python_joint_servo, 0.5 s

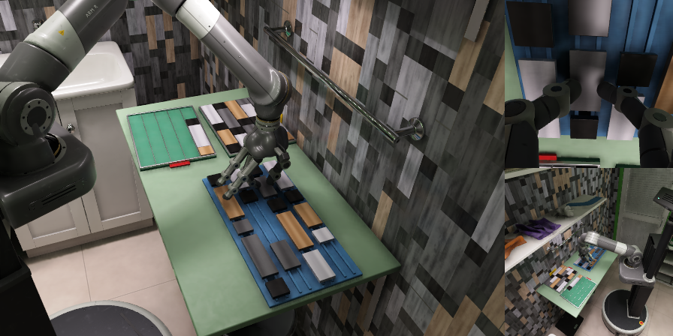R joints -17 59 -54 105 45 60 119, 550 -215 43, -1 0 -100, -92 38 0, 17, tips 0 -21 176, 30 117 163, 0 20 178, -30 115 166. Torso joints 824. Base. Camera -162 -827 818, 58 53 -62, 70 -72 3
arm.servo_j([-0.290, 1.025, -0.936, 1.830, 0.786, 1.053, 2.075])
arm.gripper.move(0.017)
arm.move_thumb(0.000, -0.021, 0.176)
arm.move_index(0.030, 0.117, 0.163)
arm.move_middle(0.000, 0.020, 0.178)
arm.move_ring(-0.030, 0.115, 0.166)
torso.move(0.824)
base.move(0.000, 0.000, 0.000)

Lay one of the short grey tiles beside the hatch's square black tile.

arm.servo_j([-0.315, 1.003, -0.956, 1.837, 0.759, 1.071, 2.093])
arm.gripper.move(0.002)
arm.move_thumb(0.000, -0.009, 0.171)
arm.move_index(0.030, 0.105, 0.171)
arm.move_middle(0.000, 0.001, 0.171)
arm.move_ring(-0.030, 0.108, 0.171)
base.move(0.000, 0.000, -0.001)
